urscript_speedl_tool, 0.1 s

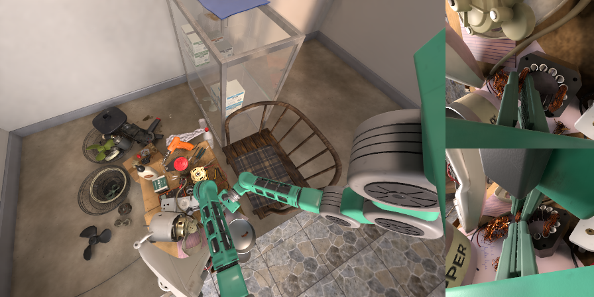R -46 823 -2, -68 30 -67, -70 0 71, 0. L -70 831 -21, 0 88 -48, -1 48 88, 7. Base. Camera 855, 0 91 42, 100 0 0

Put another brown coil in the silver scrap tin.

speedl(in_tool([0.000, 0.000, 0.000, 0.00, 0.00, 0.00]), a=5) # right
rq_move(254) # right
speedl(in_tool([0.001, -0.001, -0.012, 0.00, 0.00, 0.00]), a=5) # left
rq_move(255) # left
set_base([0.000, 0.000, 0.00])
